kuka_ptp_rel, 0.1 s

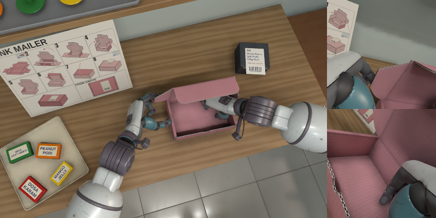R joints 103 38 -77 96 59 -59 29, 827 -58 23, 1 -1 -100, 85 52 0, 18, tips 21 31 153, 23 85 154, 9 54 88. L joints 92 53 -61 98 75 -37 63, 858 142 136, 8 -78 -62, -100 -9 -1, 48, tips 22 -12 153, 21 -106 155, 8 -54 94. Torso joints 383. Camera 619 224 1007, 26 -10 -96, -29 -96 2

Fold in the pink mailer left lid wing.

R: PTP_REL {A1 -0.02, A2 -0.02, A3 0.00, A4 -0.07, A5 0.03, A6 0.03, A7 -0.05}
R: GRIP(19.1)
L: PTP_REL {A1 -0.72, A2 0.20, A3 0.42, A4 1.43, A5 -1.59, A6 0.72, A7 2.57}
L: GRIP(45.4)
